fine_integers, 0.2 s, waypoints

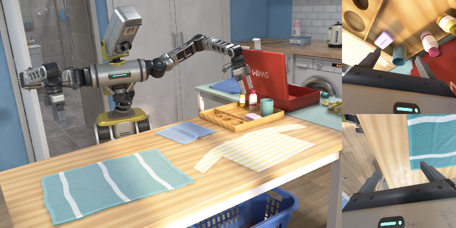R 521 -308 201, 0 0 -100, 96 28 0, 110. L 308 636 156, 21 22 -95, -69 72 1, 94. Base. Camera 1960 -198 650, -92 23 -32, 26 96 -7
52062,-30817,20093,18877,25101,67,11000,30790,63604,15579,-10607,26436,1856,9431,0,0,0

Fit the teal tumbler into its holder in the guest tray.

52069,-30807,20089,18879,25101,58,11000,33513,67610,13834,-11350,25157,2428,9131,2,-4,-1
